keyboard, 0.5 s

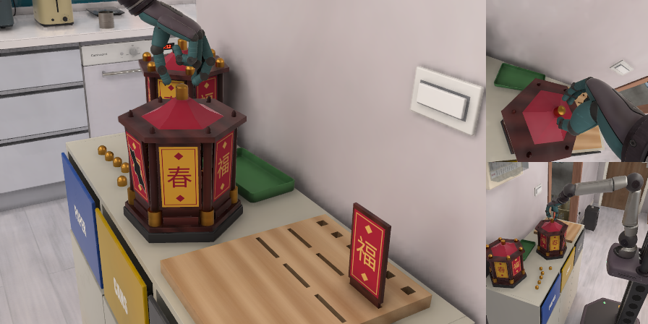R -103 274 941, 0 100 0, 99 0 16, 35, tips 15 22 124, 24 71 125, 7 71 125, -10 40 66, -21 39 59. Base. Camera 1450, 1 42 91, 100 -2 0

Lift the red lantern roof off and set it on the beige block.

> f10
